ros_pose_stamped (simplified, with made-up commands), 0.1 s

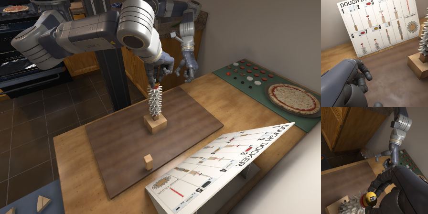R 521 -8 282, 0 -1 -100, -53 85 0, 23, tips 14 26 125, 24 64 126, 6 64 126, -10 41 66, -21 39 60. L 440 193 158, 0 -41 -91, -100 0 0, 30, tips 16 -16 107, 16 -78 108, 6 -44 74, -10 -40 66, -22 -39 59. Base. Camera 878 -225 584, -57 39 -72, 55 84 2
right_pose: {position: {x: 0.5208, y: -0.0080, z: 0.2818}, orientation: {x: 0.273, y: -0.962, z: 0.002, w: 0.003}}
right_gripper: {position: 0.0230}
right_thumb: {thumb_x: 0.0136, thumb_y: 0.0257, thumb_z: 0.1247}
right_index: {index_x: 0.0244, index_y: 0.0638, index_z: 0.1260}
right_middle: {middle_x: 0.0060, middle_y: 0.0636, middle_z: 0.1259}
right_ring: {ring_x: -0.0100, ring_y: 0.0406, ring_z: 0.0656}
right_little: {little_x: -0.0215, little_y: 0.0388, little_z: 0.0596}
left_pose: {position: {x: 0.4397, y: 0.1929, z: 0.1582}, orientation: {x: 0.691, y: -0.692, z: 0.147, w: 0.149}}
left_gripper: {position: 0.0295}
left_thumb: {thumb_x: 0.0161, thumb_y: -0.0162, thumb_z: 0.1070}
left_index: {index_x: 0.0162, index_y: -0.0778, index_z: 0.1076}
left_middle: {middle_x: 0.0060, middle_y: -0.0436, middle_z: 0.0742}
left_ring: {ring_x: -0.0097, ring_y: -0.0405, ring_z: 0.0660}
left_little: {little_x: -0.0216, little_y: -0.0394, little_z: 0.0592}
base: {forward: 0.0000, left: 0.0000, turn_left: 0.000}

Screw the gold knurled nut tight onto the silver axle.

right_pose: {position: {x: 0.5213, y: -0.0085, z: 0.2811}, orientation: {x: 0.088, y: -0.996, z: 0.004, w: 0.000}}
right_gripper: {position: 0.0059}
right_thumb: {thumb_x: 0.0176, thumb_y: 0.0493, thumb_z: 0.1178}
right_index: {index_x: 0.0224, index_y: 0.0518, index_z: 0.1226}
right_middle: {middle_x: 0.0060, middle_y: 0.0544, middle_z: 0.1218}
right_ring: {ring_x: -0.0100, ring_y: 0.0406, ring_z: 0.0632}
right_little: {little_x: -0.0210, little_y: 0.0393, little_z: 0.0571}
left_pose: {position: {x: 0.4396, y: 0.1924, z: 0.1584}, orientation: {x: 0.691, y: -0.692, z: 0.146, w: 0.149}}
left_thumb: {thumb_x: 0.0157, thumb_y: -0.0161, thumb_z: 0.1069}
left_index: {index_x: 0.0158, index_y: -0.0781, index_z: 0.1077}
left_middle: {middle_x: 0.0060, middle_y: -0.0437, middle_z: 0.0734}
left_ring: {ring_x: -0.0098, ring_y: -0.0405, ring_z: 0.0654}
left_little: {little_x: -0.0215, little_y: -0.0393, little_z: 0.0593}
